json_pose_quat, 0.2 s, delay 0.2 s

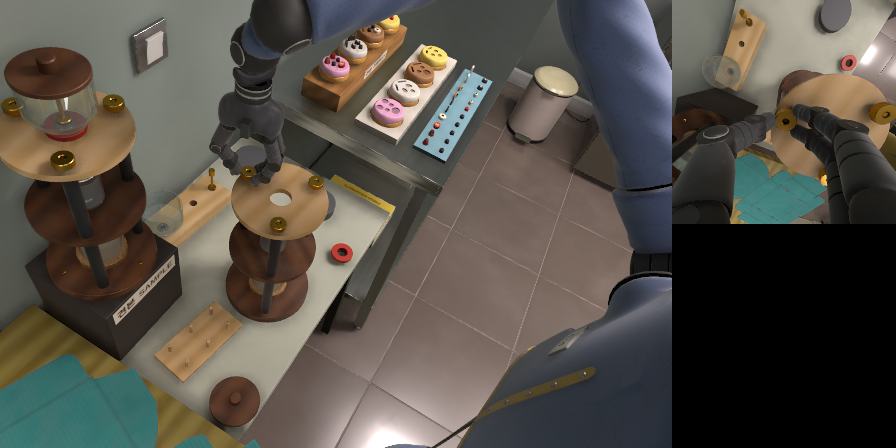R 775 19 1098, 1 0 -100, -84 -55 -1, 19, tips 0 -22 177, 15 20 179, -15 20 179. Camera 298 517 1816, 29 -56 -77, -75 -64 18
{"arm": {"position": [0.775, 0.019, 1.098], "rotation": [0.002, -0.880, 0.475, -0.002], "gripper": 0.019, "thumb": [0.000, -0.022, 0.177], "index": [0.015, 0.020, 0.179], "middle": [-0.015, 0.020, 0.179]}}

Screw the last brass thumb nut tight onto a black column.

{"arm": {"position": [0.775, 0.018, 1.097], "rotation": [0.002, -0.622, 0.783, -0.001], "gripper": 0.004, "thumb": [0.000, -0.017, 0.176], "index": [0.015, 0.015, 0.177], "middle": [-0.015, 0.017, 0.178]}}
